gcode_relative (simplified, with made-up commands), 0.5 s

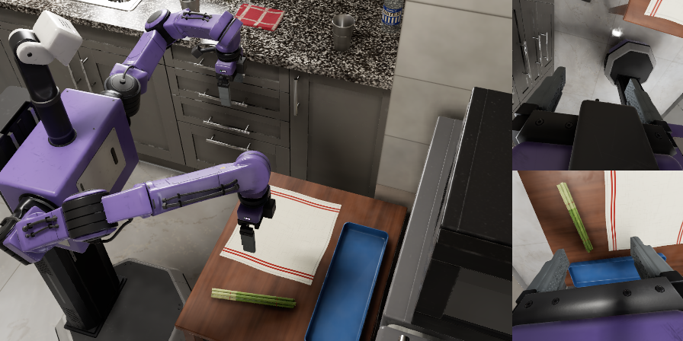R 552 -42 228, 0 0 -100, 0 100 0, 94. L 338 394 243, 0 0 -100, 0 -100 0, 94. Camera 859 -804 1389, -24 61 -76, 95 31 -5

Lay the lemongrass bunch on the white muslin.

T1 G91 G1 X8.9 Y-42.6 Z-76.2 A-0.2 B0.0 C4.0 S69.8
T2 G91 G1 X-0.9 Y0.8 Z0.0 A0.0 B0.0 C0.1 S94.0
